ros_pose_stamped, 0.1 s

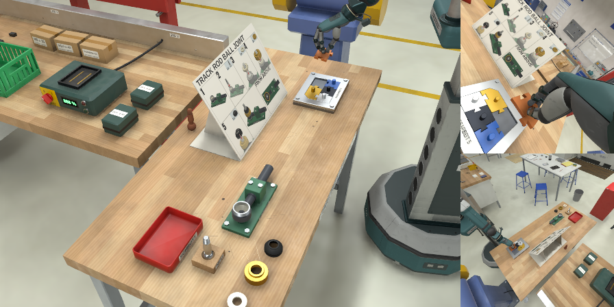R -17 574 161, -3 10 -99, -7 99 10, 4, tips 15 35 124, 24 50 125, 7 56 126. Base. Camera -1499 649 961, 73 15 -67, 16 -99 -4
pose: {position: {x: -0.0169, y: 0.5742, z: 0.1608}, orientation: {x: 0.038, y: -0.998, z: -0.051, w: 0.014}}
gripper: {position: 0.0035}
thumb: {thumb_x: 0.0153, thumb_y: 0.0347, thumb_z: 0.1239}
index: {index_x: 0.0243, index_y: 0.0499, index_z: 0.1252}
middle: {middle_x: 0.0070, middle_y: 0.0565, middle_z: 0.1259}
base: {forward: 0.0000, left: 0.0000, turn_left: 0.000}

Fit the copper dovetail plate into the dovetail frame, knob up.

pose: {position: {x: -0.0200, y: 0.5744, z: 0.1316}, orientation: {x: 0.034, y: -0.998, z: -0.052, w: 0.022}}
gripper: {position: 0.0000}
thumb: {thumb_x: 0.0153, thumb_y: 0.0440, thumb_z: 0.1214}
index: {index_x: 0.0233, index_y: 0.0472, index_z: 0.1243}
middle: {middle_x: 0.0060, middle_y: 0.0475, middle_z: 0.1209}
base: {forward: -0.0001, left: 0.0000, turn_left: 0.000}
